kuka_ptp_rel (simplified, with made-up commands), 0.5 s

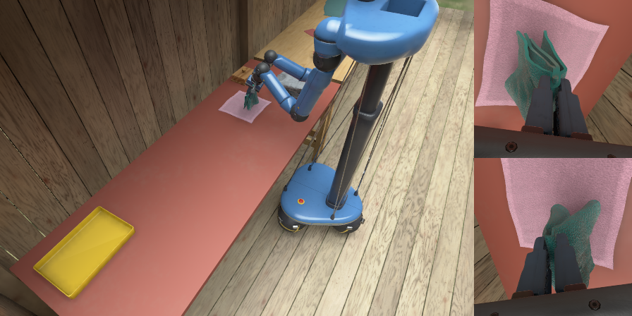R joints -23 15 103 -4 -94 -76, 564 -25 974, 40 10 -91, -91 -12 -41, 11. L joints -19 10 110 -3 -93 -64, 550 69 973, 44 -10 -89, 89 16 42, 9. Torso joints 737. Base. Camera -254 1407 2055, 39 -57 -73, -84 -54 -3

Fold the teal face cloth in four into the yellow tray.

R: PTP_REL {A1 1.14, A2 6.96, A3 -11.29, A4 -0.63, A5 7.58, A6 4.91}
R: GRIP(7.2)
L: PTP_REL {A1 4.17, A2 8.02, A3 -11.69, A4 2.01, A5 5.99, A6 -9.43}
L: GRIP(5.2)
